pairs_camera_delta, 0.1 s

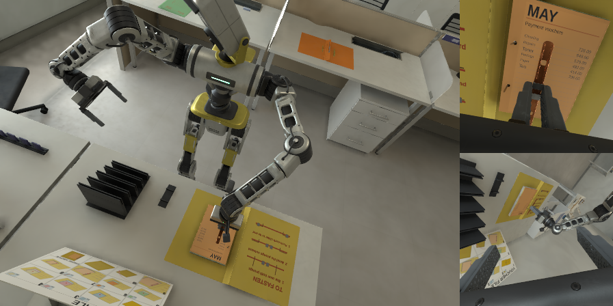R -422 -149 924, 70 67 24, 70 -71 -7, 110. L -27 290 1010, -17 57 80, -94 -34 4, 14. Base. Camera 1064, 17 -57 -80

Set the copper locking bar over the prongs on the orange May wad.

R: position x=+0 y=+0 z=+0 | L: position x=+27 y=+23 z=+2 rotation rx=-0.1 ry=+0.1 rz=-0.1 grip=-14 | base forward=+0 left=+0 turn_left=+0.0
